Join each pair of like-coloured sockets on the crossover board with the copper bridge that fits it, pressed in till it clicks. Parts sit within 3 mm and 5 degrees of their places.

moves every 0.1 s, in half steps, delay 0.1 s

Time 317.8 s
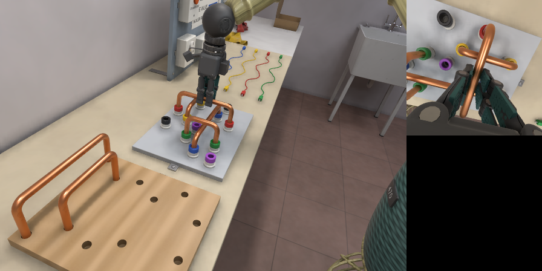C535 R517598441499600501536499593025e616479473

hold
R498496499
R499484498499500498500
R499470496499498496500
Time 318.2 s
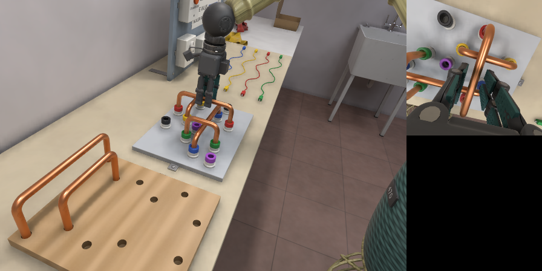C535 R517596441500600501536499593034e617479473

R496458493499496498500
R487456479500490500500
R474458454500480500500
R456466432500468500500
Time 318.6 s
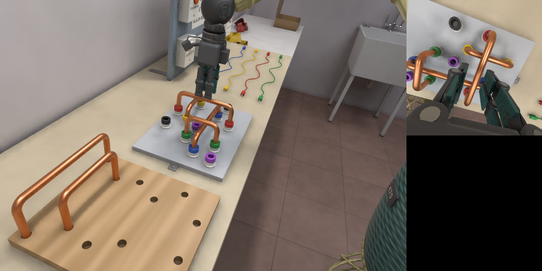C535 R515588438500600500530499595034e618477472

R442472411500458500500
R436478398500452500500
R433480395500448500500
R432484391500448500500
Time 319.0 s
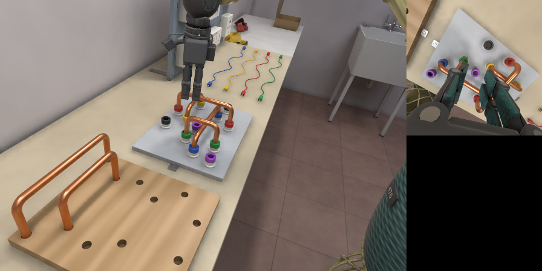C535 R501582416501600501493499600034e601477462

R432488391498448501500
R432490391498448501500
R430492394500448500500e420520441
R430492394501448502500e420522436
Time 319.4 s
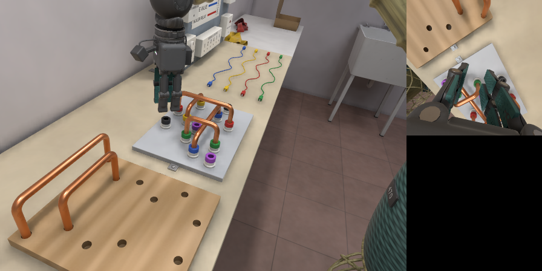C535 R486580392501600501455500590034e583481451

R432494391499448502500e423530438
R432498393498448501500e422534436
R433502395500448500500
R434502399500450500500
